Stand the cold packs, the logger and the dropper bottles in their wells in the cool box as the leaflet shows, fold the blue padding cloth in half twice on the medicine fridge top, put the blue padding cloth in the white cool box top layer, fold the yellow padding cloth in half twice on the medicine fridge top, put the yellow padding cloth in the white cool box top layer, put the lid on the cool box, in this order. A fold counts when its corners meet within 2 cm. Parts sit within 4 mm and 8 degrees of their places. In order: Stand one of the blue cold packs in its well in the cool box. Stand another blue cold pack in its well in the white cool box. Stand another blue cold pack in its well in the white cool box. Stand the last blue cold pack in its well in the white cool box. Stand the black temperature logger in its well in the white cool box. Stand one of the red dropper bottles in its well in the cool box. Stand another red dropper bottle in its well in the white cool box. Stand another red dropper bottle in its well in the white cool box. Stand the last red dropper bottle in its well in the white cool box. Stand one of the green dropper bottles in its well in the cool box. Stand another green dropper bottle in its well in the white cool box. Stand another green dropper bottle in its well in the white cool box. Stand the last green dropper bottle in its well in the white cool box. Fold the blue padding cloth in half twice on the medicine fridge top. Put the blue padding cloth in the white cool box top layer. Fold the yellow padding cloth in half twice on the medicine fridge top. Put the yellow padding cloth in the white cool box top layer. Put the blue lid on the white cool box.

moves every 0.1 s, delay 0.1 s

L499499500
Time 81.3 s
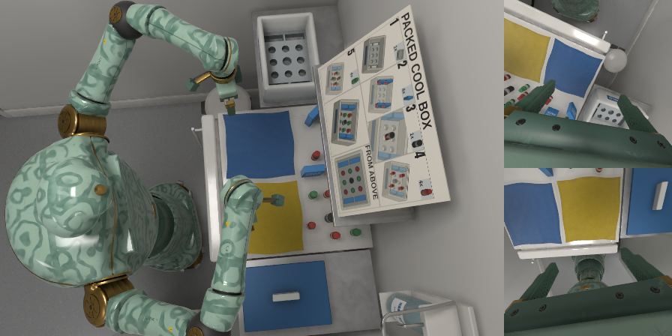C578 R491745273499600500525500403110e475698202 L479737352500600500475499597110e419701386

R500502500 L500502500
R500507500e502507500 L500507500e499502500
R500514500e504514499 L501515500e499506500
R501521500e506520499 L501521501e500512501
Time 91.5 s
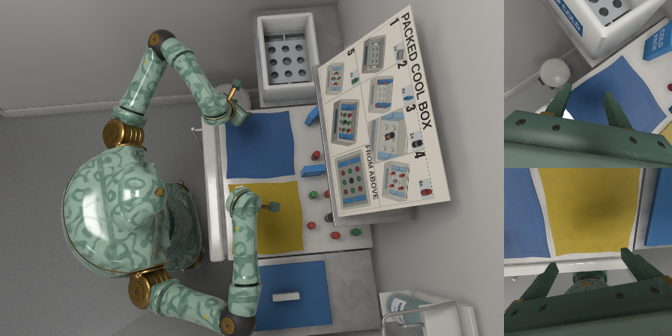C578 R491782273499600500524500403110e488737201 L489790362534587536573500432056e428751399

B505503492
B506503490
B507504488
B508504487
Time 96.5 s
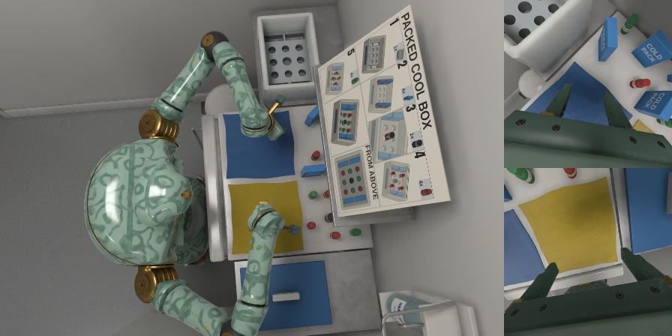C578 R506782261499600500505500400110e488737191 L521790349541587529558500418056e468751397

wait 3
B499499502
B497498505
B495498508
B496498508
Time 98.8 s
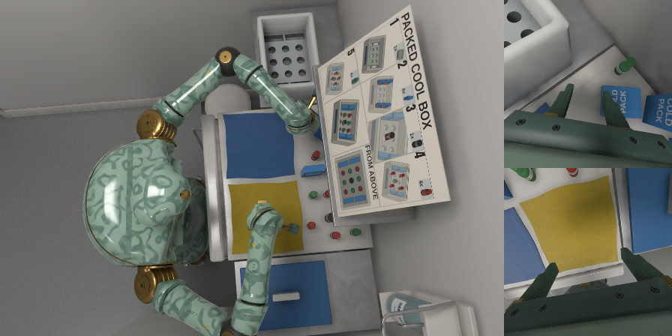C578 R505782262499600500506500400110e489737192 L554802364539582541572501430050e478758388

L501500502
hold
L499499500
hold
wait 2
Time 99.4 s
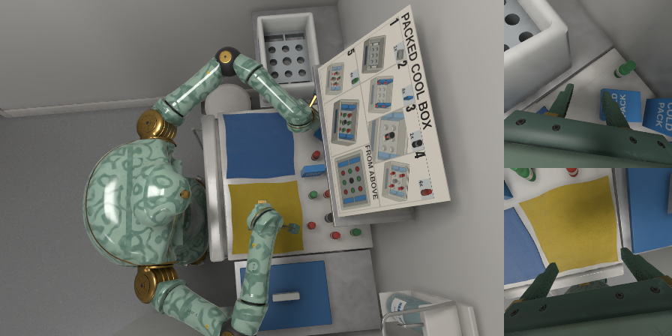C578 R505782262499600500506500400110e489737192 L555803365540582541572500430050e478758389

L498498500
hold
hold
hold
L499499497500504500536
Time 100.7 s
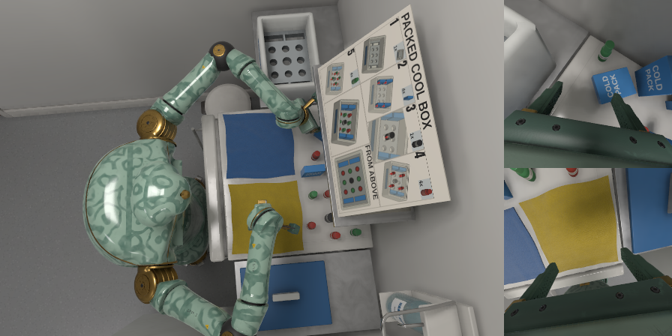C578 R505782262499600500506500400110e489737192 L554802358553581524540500408086e473761395

L504501494499517500500
L505502494499517500500
L505501494500518500500
L505501494500518500500
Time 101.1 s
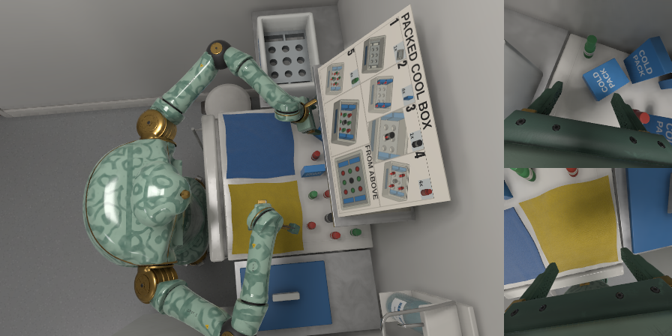C578 R505782262499600500506500400110e489737192 L556803356557581509516500401086e471764398

L505501494499517500500
L505501495499517500500
L505502495500517501500
L506502495500517501500
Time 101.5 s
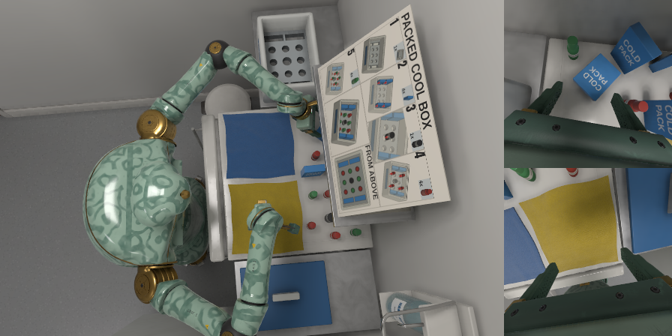C578 R505782262499600500506500400110e489737192 L558804354557582495491500400086e470766399

L506503495500517500500
L507503496500517501500
L508503496500517501500
L508503495500517502500
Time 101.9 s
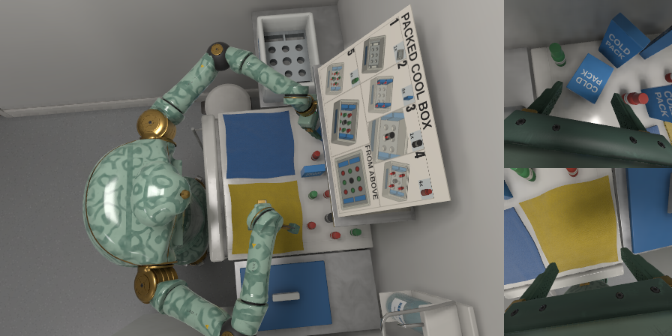C578 R505782262499600500506500400110e489737192 L562805352553583481467500406086e471768399

L508504496501517502500
L508503497501515501500
L507503498501513501500
L505502498500510501500
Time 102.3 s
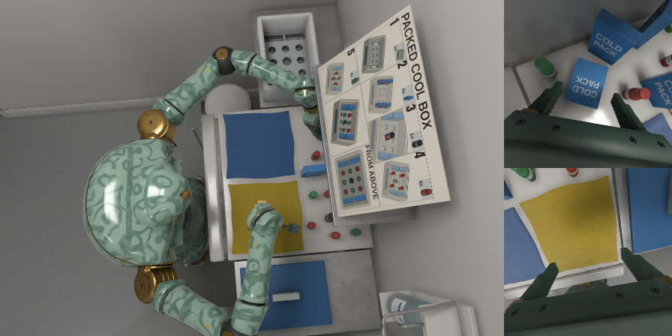C578 R505782262499600500506500400110e489737192 L565807351545584471446500416086e474769395

L503501498500507501500
hold
hold
hold
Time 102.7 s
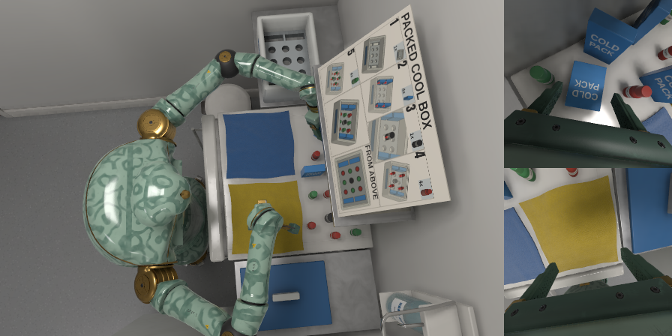C578 R505782262499600500506500400110e489737192 L567808350542585467439499421086e477770393

L500500500
L500503500
L501505499
L501505499
L501504499
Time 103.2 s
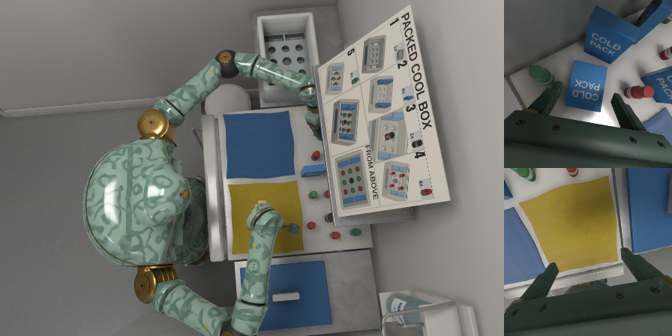C578 R505782262499600500506500400110e489737192 L567809350542585467439500421086e477770393

L501504499
L501505499
L500505499
L500505500
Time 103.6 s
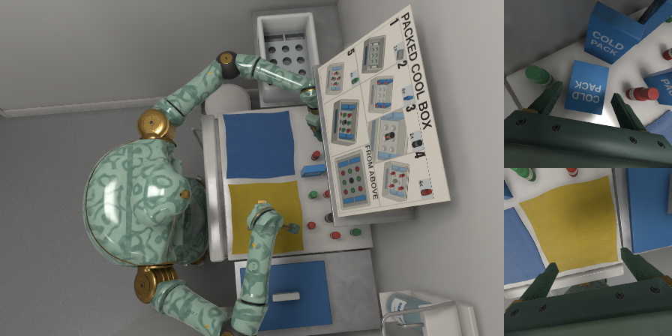C578 R505782262499600500506500400110e489737192 L568811350542585467439500421086e477771392

L501505500
L501505499
L501505499
L501505499
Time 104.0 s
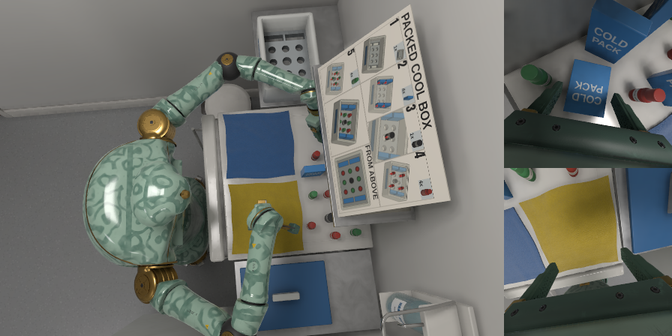C578 R505782262499600500506500400110e489737192 L568814350542585467439500421086e478773392

L501505499
L501505499
L500505500
L500504500501499499500
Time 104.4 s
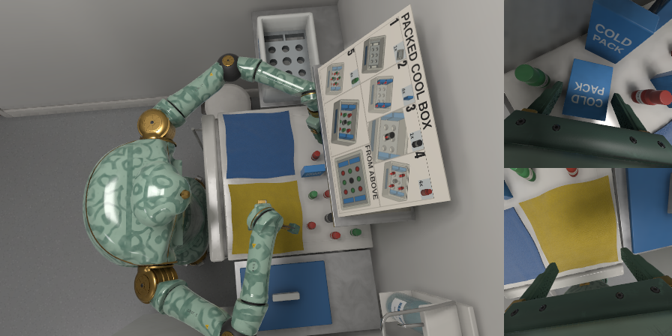C578 R505782262499600500506500400110e489737192 L569816349542585467439500421086e478774391

L501503499
L500501499500500500500
hold
hold
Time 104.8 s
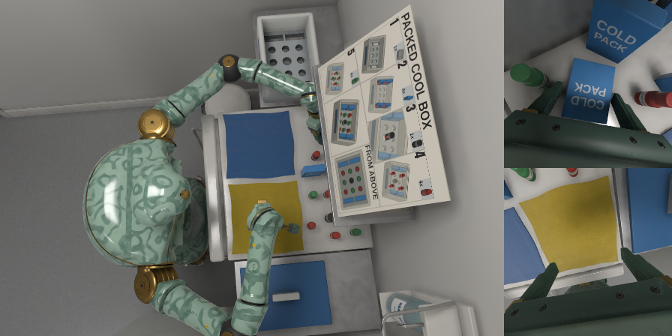C578 R505782262499600500506500400110e489737192 L569818349542585468439501420086e479775391

L500499500500500500460
L500500500500500500460
L499500500500500500460
L499499500
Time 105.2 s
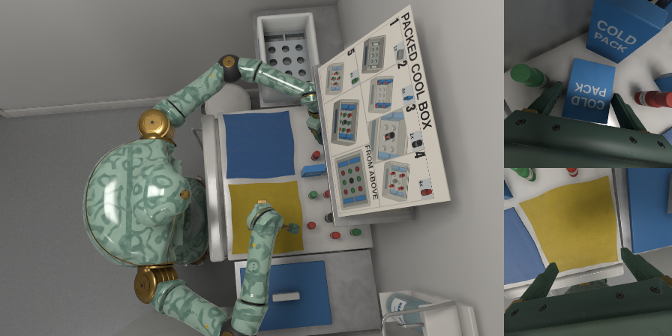C578 R505782262499600500506500400110e489737192 L569818349542585468439500421086e479775391

hold
L500499500500500500490
L499499500500500499490
L499499500500500499490
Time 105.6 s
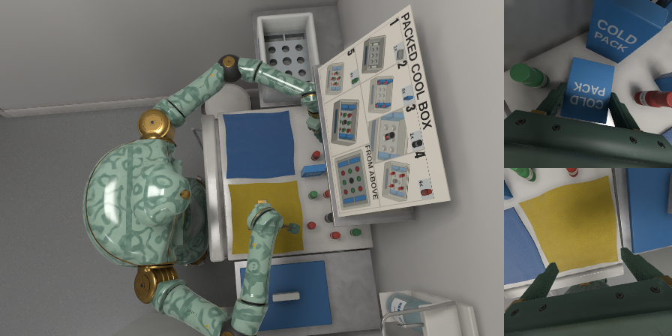C578 R505782262499600500506500400110e489737192 L569818349542585468439500421072e479775391

L499499500500500500500
hold
hold
hold
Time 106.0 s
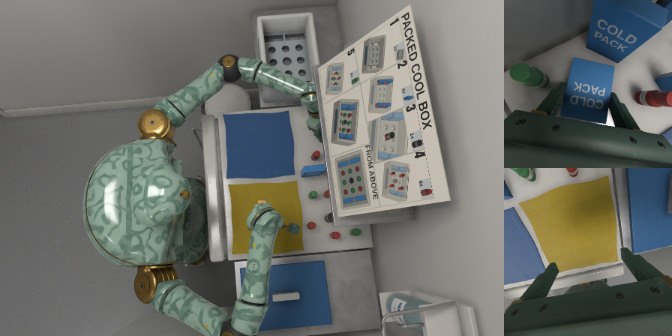C578 R505782262499600500506500400110e489737192 L569818349542585468439500421071e478775391

hold
L498493500
L495486501
L491478502501501498500
L487475503502503497500
L482477503503506494500
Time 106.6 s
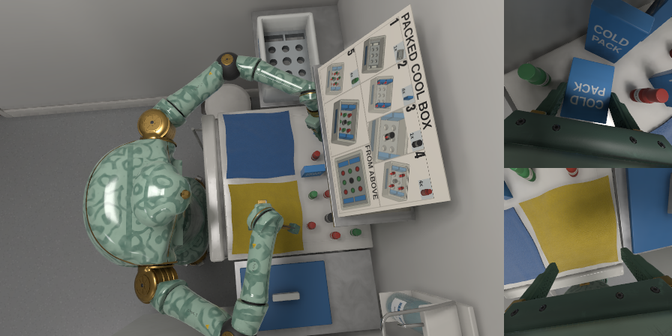C578 R505782262499600500506500400110e489737192 L568814349542585468439501421071e477772393

L479482502504509491500e480492519
L480485502506511490500
L483488501508512490500
L488492501509513490500
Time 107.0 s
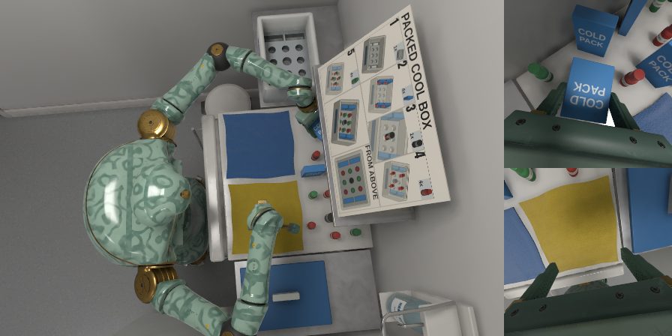C578 R505782262499600500506500400110e489737192 L560805350549581469431514429071e469769400

L491494501509514490500
L493495501509514491500
L493495500509513491500
L494496500510513491500
